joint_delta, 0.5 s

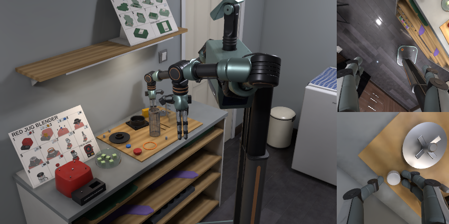R joints 19 47 40 46 -73 -132, 398 -665 30, 0 0 -100, -11 99 0, 38, tips 0 -29 146, 12 27 147, -12 27 147. L joints 13 121 139 -59 77 -48, 314 325 445, 0 0 -100, 0 -100 0, 126, tips 0 75 145, 12 -74 147, -12 -74 147. Torso joints 882. Base. Camera 453 1562 1158, -7 -88 -46, -100 8 -2

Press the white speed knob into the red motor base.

R498500503500500502482t500509500i500491500m500491500 B500500500
